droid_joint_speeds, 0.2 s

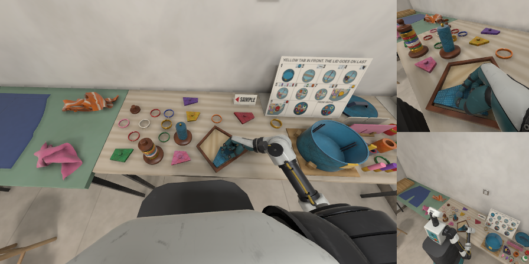R joints -15 38 130 76 -66 9, 308 -146 35, -32 61 -72, 89 45 -1, 4, tips 16 33 124, 16 60 125, 6 44 69, -10 41 62, -22 40 56. Torso joints 324. Base. Head -4 56. Camera 85 -9 610, 52 -3 -85, -6 -100 0

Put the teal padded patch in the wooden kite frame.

[0.00, -0.01, -0.02, 0.00, 0.00, -0.02, 1.00, 0.000, 0.000, 0.000, 0.000, 0.000, 0.000, 0.000, 0.000, 0.000, 0.000, 0.000, 0.000, 0.000, 0.000, 0.000, 0.000, 0.000, 0.000, 0.00, 0.00, 0.00]
